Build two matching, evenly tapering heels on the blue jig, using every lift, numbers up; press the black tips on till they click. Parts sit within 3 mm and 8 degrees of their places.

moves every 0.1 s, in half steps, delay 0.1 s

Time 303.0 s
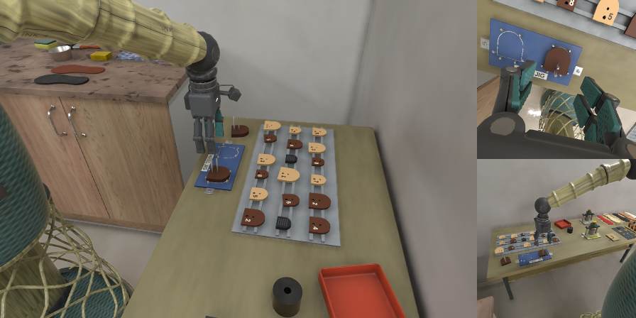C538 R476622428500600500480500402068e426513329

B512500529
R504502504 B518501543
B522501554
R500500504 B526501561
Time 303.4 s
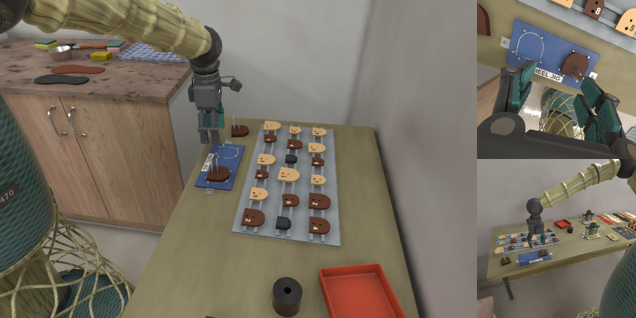C538 R477622444500600501492501400068e439513340

B529502568
R500502500 B529502571
B529502569
B528502564
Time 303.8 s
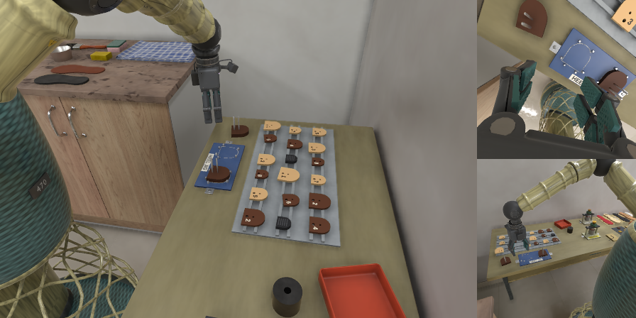C538 R474623471500600500514500401068e459513362

B525501558
B520501546
R498498499 B514501535
R499498497 B508501520
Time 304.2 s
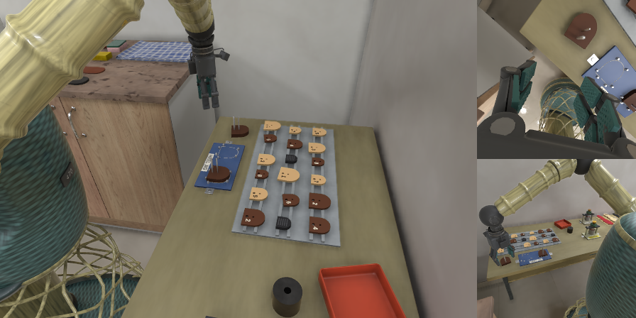C538 R468623491500600500529500404068e470513380

hold
R502498497
hold
hold
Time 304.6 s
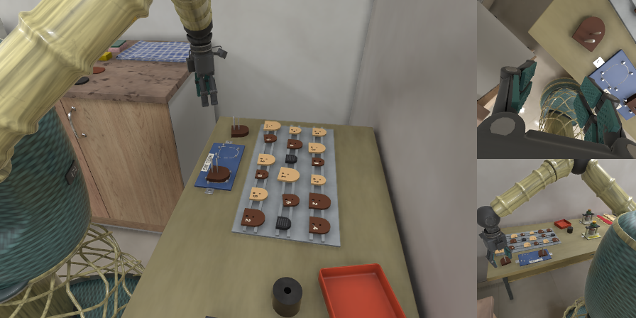C538 R469622490500600500529500404068e471513381

hold
hold
R506502497500504500504 B500500500
R516504496500508500500
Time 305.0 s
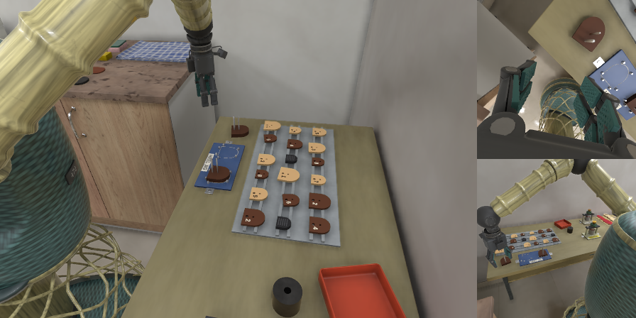C538 R469623490500600500528500404070e471513381

R531508495500514500500
R542512492500520500500
R555516488500524500500e513512494
R566518485500528500500e517516491
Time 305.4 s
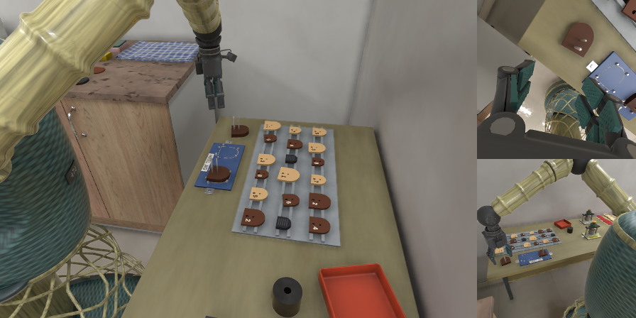C538 R478625489500600500514500401072e472514380

R568522486500524500500e516516493
R560522488501516498500e515518495
R543520490501510498500
R529512494
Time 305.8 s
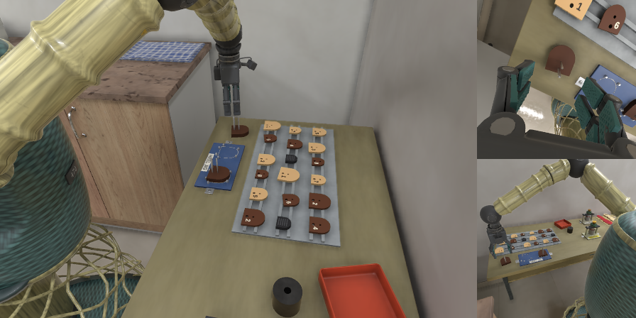C538 R491630486500600500500500400072e476518378

R514504496
R503502499
R500500500
hold
R498500499
R496508500
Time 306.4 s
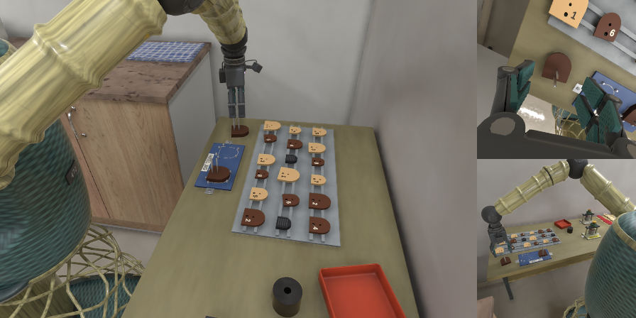C538 R493631485500600501500501400072e476519378

R493520500498500499500
R491534500
R491544500e507520511
R494548499
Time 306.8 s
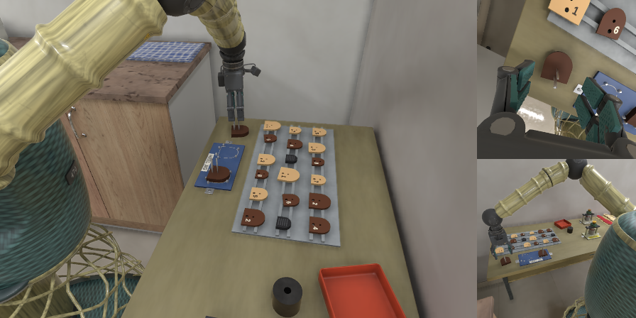C538 R491638485500600500500500400072e477521380

R498546499
R500538500
R500532500
R500524500
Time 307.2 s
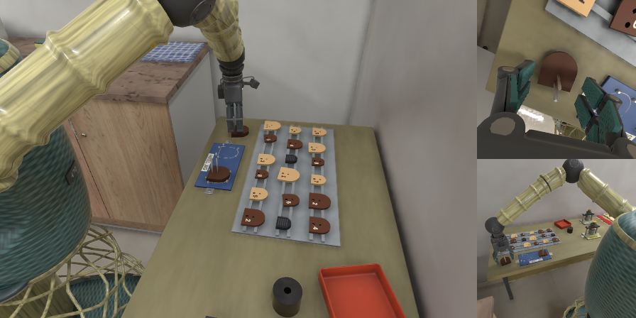C538 R491647485500600500500500400072e478525383

R500516500e507514504
R500508500
R500502500500500500481
R500500500
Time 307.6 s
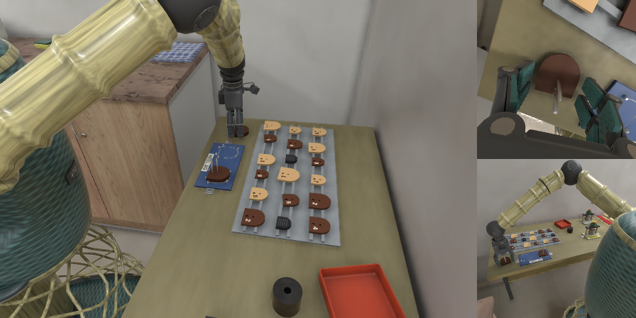C538 R491649485500600500500500400072e479527383

R502500501
hold
hold
R500500500500500500495
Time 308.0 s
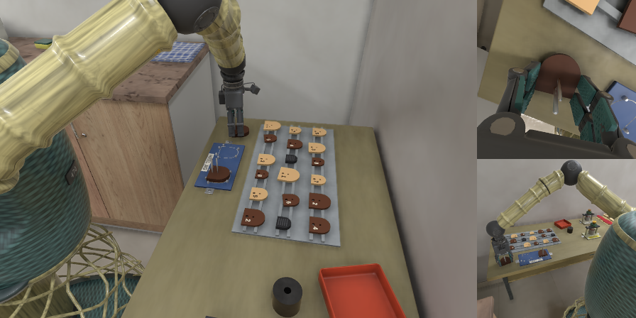C538 R492649485500600500500500400057e479527383

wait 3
R498490499
R498476499
R500456500
R499442497500502500500e492472482
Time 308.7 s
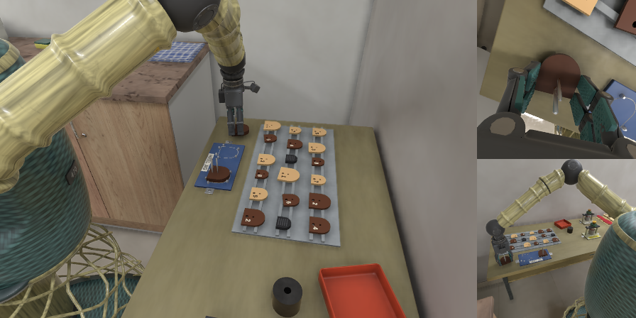C538 R491644485500600500500500400057e478524382

R496444484500504500500e494468474
R491456467500506500500
R487478446500510500500
R482498430500514500500e495462453
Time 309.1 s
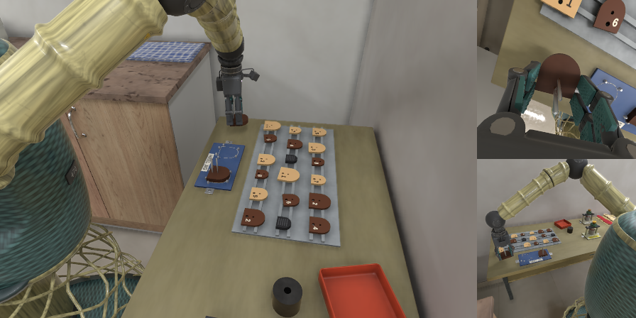C538 R490635480501600500496500400057e476515375

R481508420497516501500e495466449
R481510416497516501500e492464449
R483512426500514500500e493468457
R485512441498512499500e493476468
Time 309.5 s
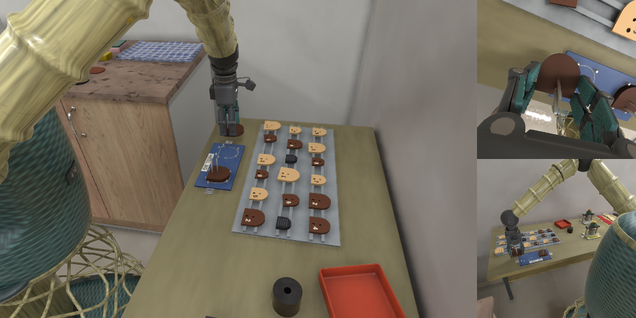C538 R486637462501600499484500401057e474507364

R491516460497508501500e496490484
R495514481
R498508492
hold
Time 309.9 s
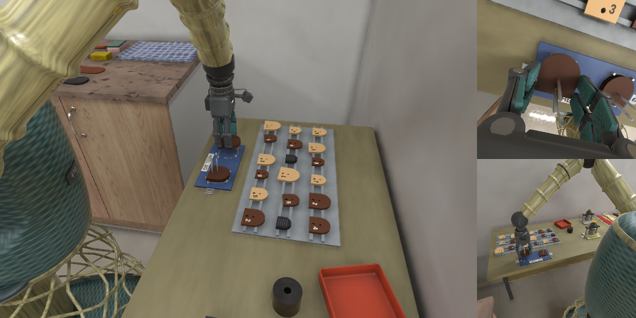C538 R484640455501600499480499402057e473506362

hold
hold
R495504501
R490510501
R490514501
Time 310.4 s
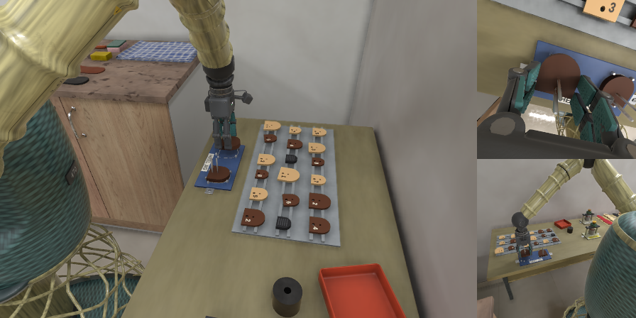C538 R483641455501600499480499402057e473506362

R491516500
R494516499
R498514499
R500510500
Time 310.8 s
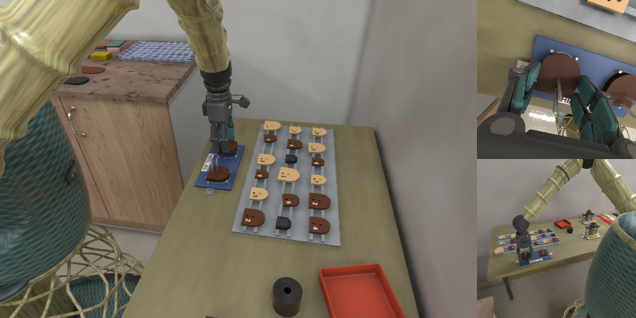C538 R482644455501600498480499402057e473507364

R499508502
R499510502
R500514500e505508503
Re506506501
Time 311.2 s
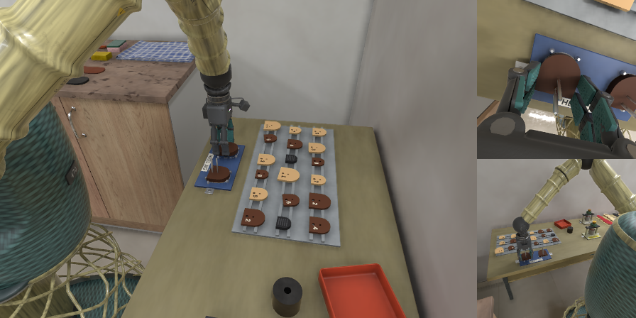C538 R482647455501600499480499402057e474508366

hold
hold
hold
R500500500500500500511
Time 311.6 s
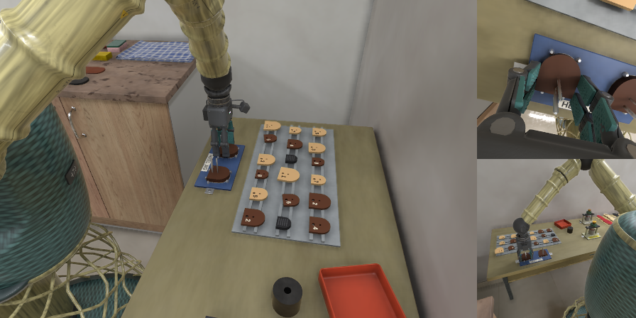C538 R482647455501600499480499402057e474508366

hold
hold
hold
R500498500
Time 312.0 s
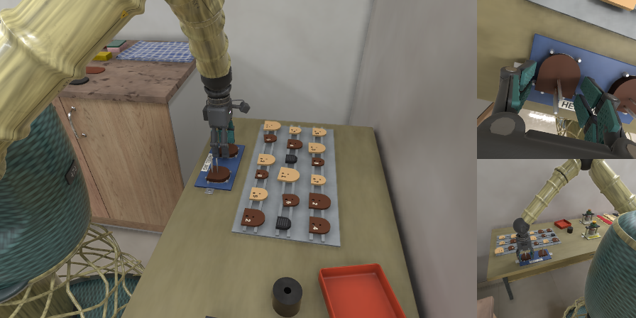C538 R482647455501600499480499402068e474508366

R500486500
R500470500
R498444499e489476475
R501426503e487472467
